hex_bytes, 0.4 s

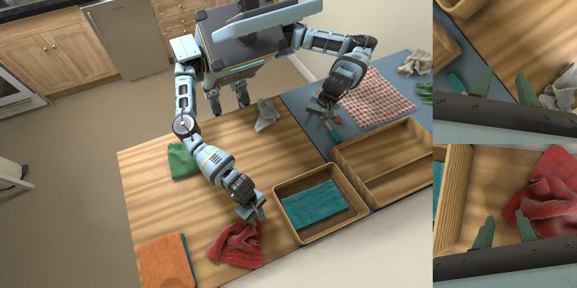R 120 855 120, 34 87 -35, -72 0 -69, 38. L 379 763 487, -10 97 -22, -89 1 45, 41. Base. Camera 1704, -4 88 47, 100 5 0

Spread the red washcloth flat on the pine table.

7857FF9387EF7F6805A79800800800800800800A00800800800
